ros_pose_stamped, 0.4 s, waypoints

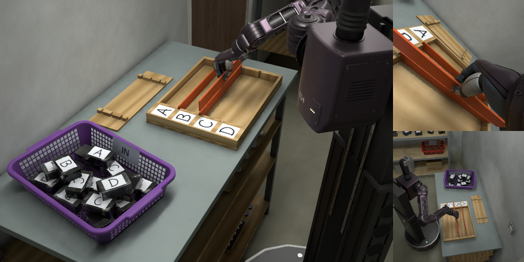R 194 -468 111, 1 0 -100, 78 -63 1, 1, tips 12 32 105, 17 46 106, 4 46 105, -11 46 102, -24 48 92. Base. Camera 606 836 924, -19 -77 -61, -97 23 1
pose: {position: {x: 0.1941, y: -0.4681, z: 0.1114}, orientation: {x: 0.903, y: 0.429, z: 0.003, w: 0.003}}
gripper: {position: 0.0008}
thumb: {thumb_x: 0.0123, thumb_y: 0.0322, thumb_z: 0.1047}
index: {index_x: 0.0174, index_y: 0.0457, index_z: 0.1056}
middle: {middle_x: 0.0038, middle_y: 0.0455, middle_z: 0.1053}
ring: {ring_x: -0.0105, ring_y: 0.0465, ring_z: 0.1025}
little: {little_x: -0.0235, little_y: 0.0480, little_z: 0.0920}
base: {forward: 0.0000, left: 0.0000, turn_left: 0.000}

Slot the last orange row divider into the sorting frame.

pose: {position: {x: 0.1268, y: -0.4494, z: 0.1099}, orientation: {x: 0.901, y: 0.433, z: 0.000, w: 0.001}}
gripper: {position: 0.0000}
thumb: {thumb_x: 0.0124, thumb_y: 0.0414, thumb_z: 0.1017}
index: {index_x: 0.0174, index_y: 0.0405, index_z: 0.1034}
middle: {middle_x: 0.0037, middle_y: 0.0414, middle_z: 0.1031}
ring: {ring_x: -0.0105, ring_y: 0.0463, ring_z: 0.1024}
base: {forward: 0.0001, left: -0.0001, turn_left: 0.000}
